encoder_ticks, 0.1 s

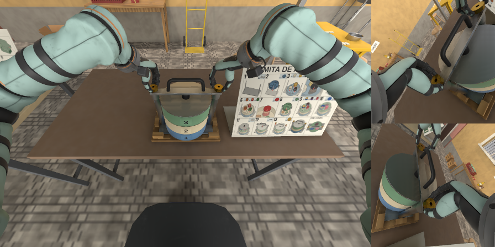R joints 79 59 -41 109 110 -92 43, 527 -114 233, -1 -1 -100, 66 75 -1, 22, tips 12 22 104, 18 57 105, 4 57 105. L joints 84 59 -46 115 100 -103 83, 526 111 235, -1 0 -100, -94 35 1, 21, tips 14 -23 104, 17 -57 105, 3 -55 104. Torso joints 181. Base. Head 0 43. Camera 182 0 507, 57 0 -82, 0 -100 0
2952,2721,1582,3283,3295,1005,2532,22,12,22,104,18,57,105,4,57,105,3007,2714,1520,3358,3185,875,2992,21,14,-23,104,17,-57,105,3,-55,104,181,0,0,2048,2048,2537

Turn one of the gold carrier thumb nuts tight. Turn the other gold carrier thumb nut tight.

3003,2737,1517,3339,3205,961,2830,8,15,27,103,17,54,104,4,55,104,2943,2704,1605,3313,3245,948,2683,7,13,-31,102,17,-50,103,4,-54,104,180,0,0,2048,2049,2537
